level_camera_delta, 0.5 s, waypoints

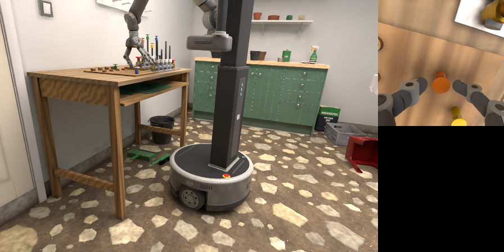R -346 107 1540, 5 100 -1, 99 -5 -12, 41, tips 0 -35 176, 30 124 157, 0 29 177, -30 120 161. Base. Camera 999, 1 32 95, 100 -5 0

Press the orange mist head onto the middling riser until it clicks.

R499516500500500500501t500501501i500501499m500502501r500505496 B500500500
